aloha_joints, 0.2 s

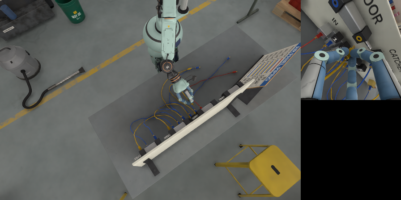R joints 36 28 100 -91 -35 135, 613 -272 1107, 81 9 -59, 31 -90 29, 6, tips 0 -13 146, 6 3 143, -9 9 146. Torso joints 314. Base. Camera 835 -601 2083, -35 14 -93, 55 83 -8
[0.622, 0.497, 1.743, -1.587, -0.608, 2.353, 0.04, 0.000, -0.013, 0.146, 0.006, 0.003, 0.143, -0.009, 0.009, 0.146, 0.314, 0.000, 0.000, 0.000]

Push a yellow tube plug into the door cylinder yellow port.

[0.597, 0.537, 1.687, -1.597, -0.585, 2.380, 0.00, 0.000, -0.007, 0.143, 0.004, 0.002, 0.142, -0.003, 0.002, 0.142, 0.314, 0.000, 0.000, 0.000]
